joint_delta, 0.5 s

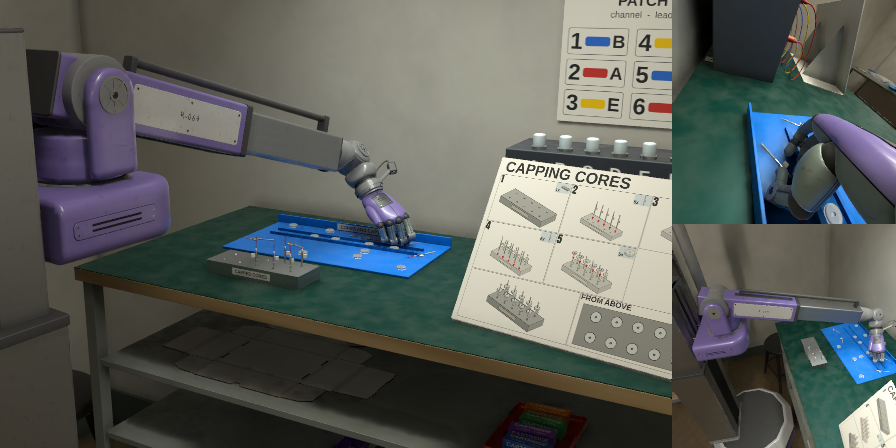R joints -1 74 296 -41 -84 132, 803 -123 802, 23 -16 -96, -46 -89 3, 4, tips 18 31 103, 18 64 105, 6 36 87, -8 32 78, -19 33 70. Torso joints 703. Base. Camera -752 -1071 1341, 78 57 -26, 59 -81 0

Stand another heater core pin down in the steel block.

R500499500500500500496t499504501i501491498m500500500r500500500l500500500 B500500500
